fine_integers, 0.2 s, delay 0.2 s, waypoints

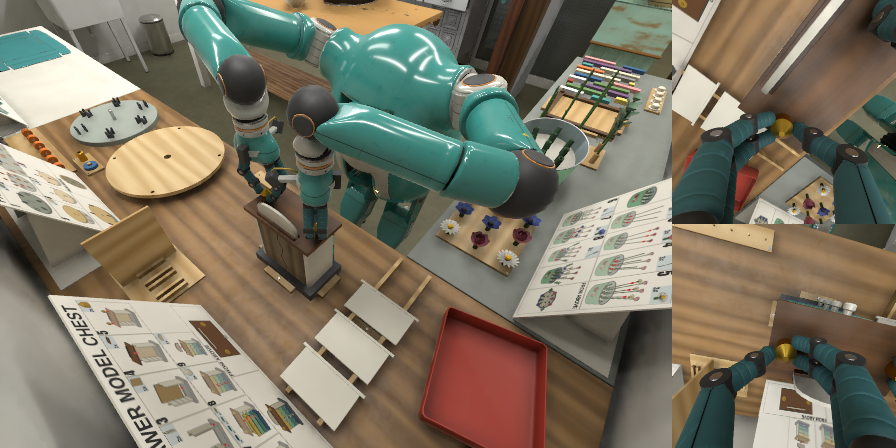R 453 -12 208, 1 1 -100, -28 96 1, 17, tips 0 -17 145, 12 16 146, -12 17 147. L 448 138 207, 0 0 -100, -78 -62 0, 17, tips 0 17 145, 12 -17 147, -12 -16 146. Base. Camera 728 418 668, -50 -42 -76, -66 75 1
45272,-1242,20771,-4404,30987,134,1668,0,-1741,14548,1151,1622,14643,-1152,1652,14689,44806,13752,20729,-28289,13594,-13,1683,0,1710,14521,1151,-1723,14657,-1152,-1643,14640,0,0,0

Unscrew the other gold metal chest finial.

45440,-1137,20780,-18445,25331,-19,178,0,-840,14249,1152,1022,14443,-1152,851,14487,45034,13687,20850,-31351,-1321,20,169,0,912,14222,1151,-1023,14457,-1151,-1036,14448,69,-12,-1
